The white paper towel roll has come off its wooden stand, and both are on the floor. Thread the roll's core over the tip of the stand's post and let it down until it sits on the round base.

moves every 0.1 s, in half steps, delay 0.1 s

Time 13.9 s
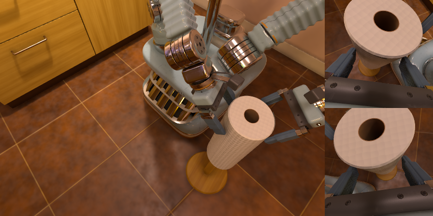C559 R546622312556577470451501413094e500550404 L567622307432573498493497600094e630562384

R507592502e498526463 L495592505e516514467
R505596503 L495596505e520520459
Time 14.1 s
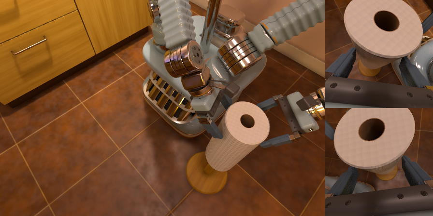C559 R546630312556577470451501413094e500551402 L567630307432573498493496600094e630563381

R507598502 L495598504e522524452
R507598502 L495598504
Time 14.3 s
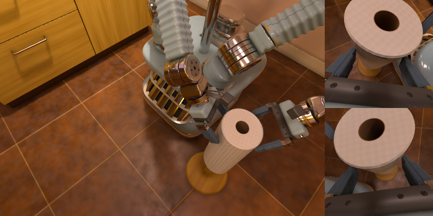C559 R546639312556577470451501413094e499554398 L567639307431573498493496600094e632565378

R507598502 L497598505
R505600503 L495600505
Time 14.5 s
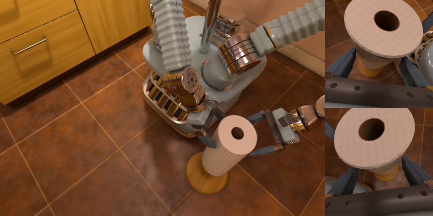C559 R546649312556577470451501413094e498558394 L567649307431573498493496600094e634567373

R505598503 L495598505e529550442
R505600503 L495598505
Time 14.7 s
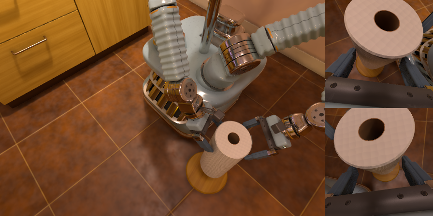C559 R546659312556577470451501413094e496562389 L567659307431573498493496600094e636570367

R507600502 L497598505
R506598500 L495598504
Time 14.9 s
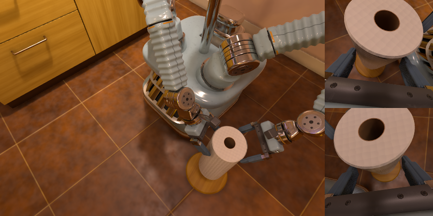C559 R546669312556577470451501413094e493568384 L567669307431573498494496600094e639576362

R506588500 L495588504
R507578502 L495576504
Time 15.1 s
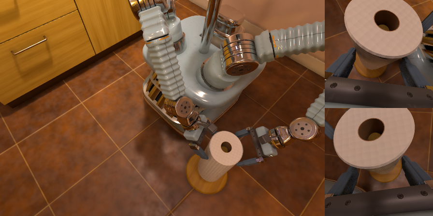C559 R546679312556577470451501413094e490575380 L567679307432573498494497600094e642582356

R507558502 L495558505
R507542502 L495542504
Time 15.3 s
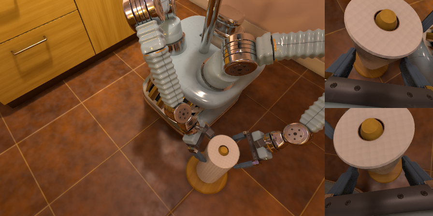C559 R546687312556577470451501413094e488582376 L567688307432573498494497600094e643588352

R507528502 L495528504
R507520502 L495520504
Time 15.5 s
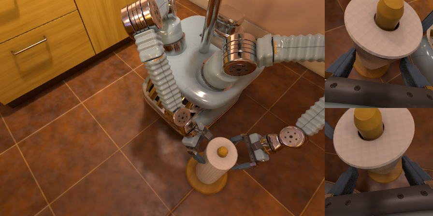C559 R546692312556577470451501413094e486586374 L567693307432573498494496600094e644591350

R507512502 L495510504
hold
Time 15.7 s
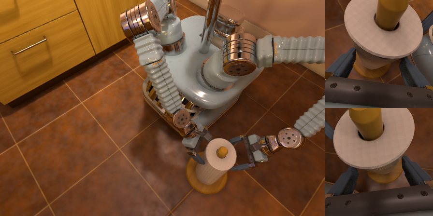C559 R546695312556577470451501413094e485588374 L567695307432573498494497600094e644593349

hold
hold
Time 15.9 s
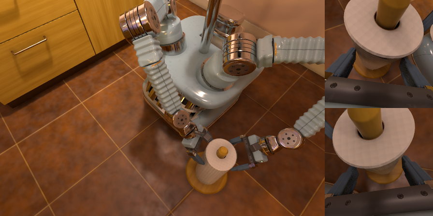C559 R546695312556577470451501413094e485589373 L568695307432573498493497600094e645594349

R494500508 L505498505
R483496515 L518496505
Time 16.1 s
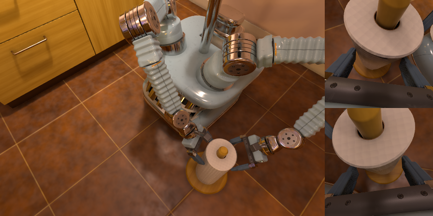C559 R546695312556577469451501413094e485589373 L568695307432573498493497600094e645594349

R466484520 L537486504
R455468525 L551472502e512490549
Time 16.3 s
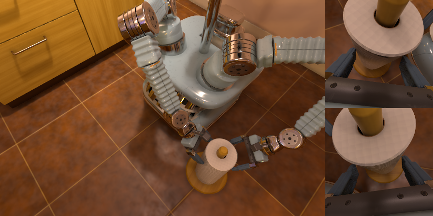C559 R544695313556577470452501412094e483589374 L569695308431573498494497600094e645594350

R442448529 L567452502e508476564
R433432535 L580436503
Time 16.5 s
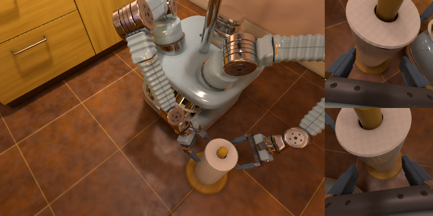C559 R540693315556577470452501412094e479586376 L574693308431573498494497600094e646593354

R433422535 L580426504
R439424534 L573428502
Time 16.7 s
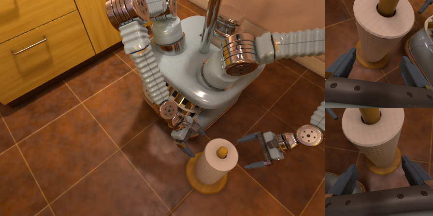C559 R534687319556577470452501412094e475580381 L581687308432573498494497600094e646589361

R455440525 L554442501
R469458517 L536460502
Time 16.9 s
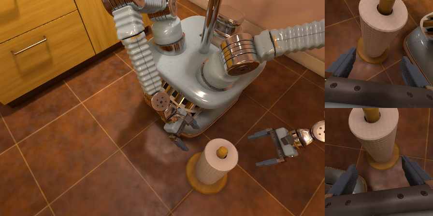C559 R528679322556577470452501412094e473572386 L589680308432573498494496600094e645585367

R484476509 L517478501
L506490500
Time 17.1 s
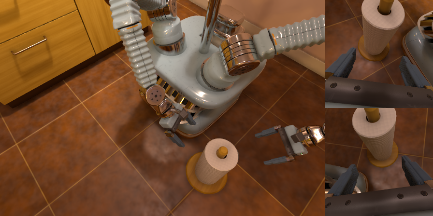C559 R524675324556577470452501412094e472568390 L593676308432573498494496600094e644582370

hold
hold
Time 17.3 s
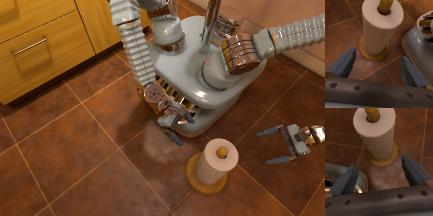C559 R523674324556577470452501412094e472567391 L594675308431573499494496600094e644582371

hold
hold
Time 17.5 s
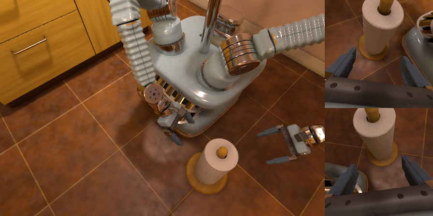C559 R523674324556577470452501412094e473568390 L594675308431573499494496600094e644582371

L501496502
hold
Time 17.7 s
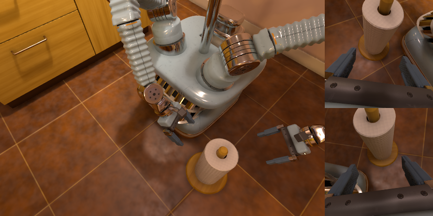C559 R523674324556577470452501412094e473568390 L594675308431573499494496600094e644582370

hold
hold
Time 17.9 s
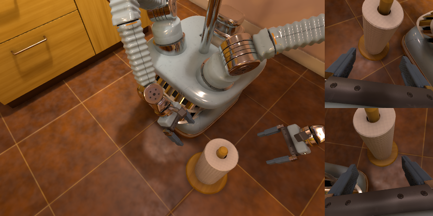C559 R523674324556577470452501412094e473568390 L594675308431573499494496600094e644582371

hold
hold
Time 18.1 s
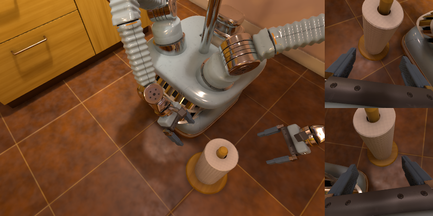C559 R523674324556577470452501412094e473568390 L594675308431573499494496600094e644582371

done
